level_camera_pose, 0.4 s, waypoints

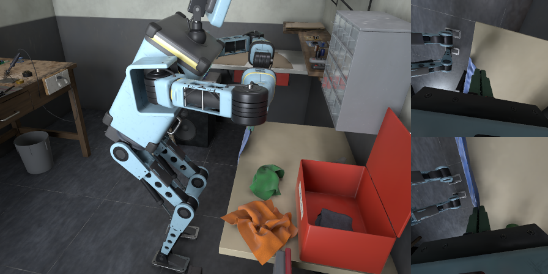R 184 553 1073, -2 99 12, 97 4 -22, 2. L 236 552 1284, -4 100 -8, 97 3 -22, 2. Base. Camera 672, 0 49 87, 100 0 0
R546638518498599512597504478002 L559638571496600492597503478002 B500500500

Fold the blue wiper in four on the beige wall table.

R560646515512599509597490477000 L574645568509599488597488478000
